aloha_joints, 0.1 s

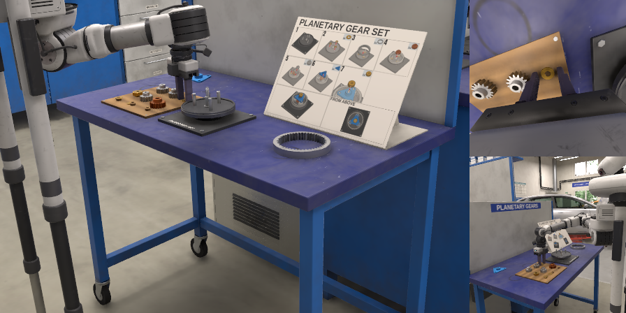R joints 53 100 -95 123 -85 80 -112, 646 52 20, 0 0 -100, 0 -100 0, 34. Torso joints 583. Base. Camera -322 -1540 549, 55 75 -37, 80 -60 -4
[0.931, 1.740, -1.666, 2.138, -1.482, 1.402, -1.953, 0.31, 0.583, 0.000, 0.000, 0.000]

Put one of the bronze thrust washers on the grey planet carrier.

[0.930, 1.740, -1.666, 2.138, -1.483, 1.402, -1.952, 0.14, 0.583, 0.000, 0.000, 0.000]
